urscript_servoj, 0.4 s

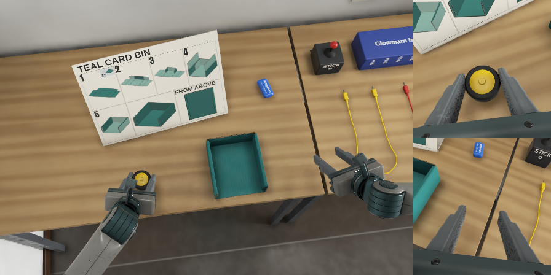R joints 89 48 -76 132 -123 86 71, 620 -171 951, 67 14 -73, 20 -98 0, 56. L joints 62 68 -56 118 -118 67 34, 663 366 870, 63 -17 -75, -25 -97 0, 56. Torso joints 560. Base. Camera 308 228 2096, 35 -6 -94, -16 -99 0
servoj([1.5524, 0.8298, -1.3315, 2.3023, -2.1468, 1.5043, 1.2368]) # right
rq_move(143) # right
servoj([1.0761, 1.1792, -0.9718, 2.0546, -2.0578, 1.1638, 0.5954]) # left
rq_move(143) # left
set_torso([0.560])
set_base([0.000, 0.000, 0.0000])

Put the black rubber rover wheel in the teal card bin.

servoj([1.5533, 0.8300, -1.3308, 2.3024, -2.1453, 1.5044, 1.2364]) # right
servoj([1.2222, 0.9473, -1.0086, 2.1229, -2.1660, 1.4547, 0.8700]) # left
rq_move(162) # left
set_base([0.000, 0.000, 0.0002])
